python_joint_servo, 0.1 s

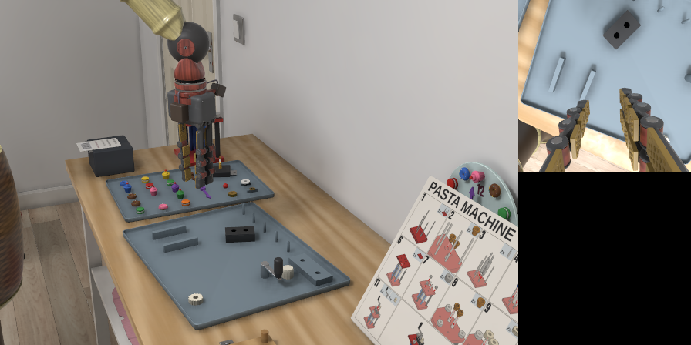R joints 38 16 34 88 1 41 124, 486 -345 186, 1 1 -100, 30 -96 -1, 37. Torso joints 311. Base. Camera -209 -1566 745, 54 76 -37, 81 -58 -1
arm.servo_j([0.655, 0.287, 0.589, 1.539, 0.019, 0.723, 2.171])
arm.gripper.move(0.037)
torso.move(0.311)
base.move(0.000, 0.000, 0.000)

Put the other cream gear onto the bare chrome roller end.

arm.servo_j([0.744, 0.322, 0.593, 1.516, 0.007, 0.706, 2.179])
